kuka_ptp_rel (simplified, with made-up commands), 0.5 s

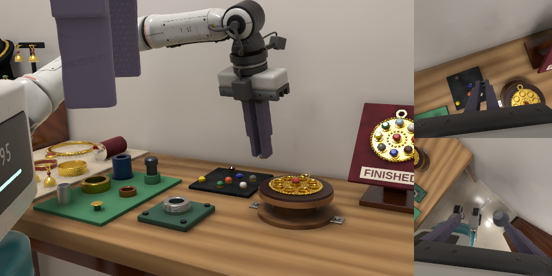R joints 161 37 -112 88 -35 115 -127, 309 -208 303, 0 0 -100, 0 -100 0, 128. L joints 131 54 -119 92 -79 93 -100, 504 376 79, 15 16 -98, 74 -68 0, 12. Torso joints 212. Base. Camera 357 -511 331, 4 97 -24, 100 -5 -3

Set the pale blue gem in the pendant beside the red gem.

R: PTP_REL {A1 0.01, A2 0.04, A3 0.00, A4 0.15, A5 0.01, A6 -0.09, A7 0.07}
L: PTP_REL {A1 -4.24, A2 -18.03, A3 1.73, A4 -11.83, A5 6.14, A6 -0.40, A7 12.31}
L: GRIP(0.0)
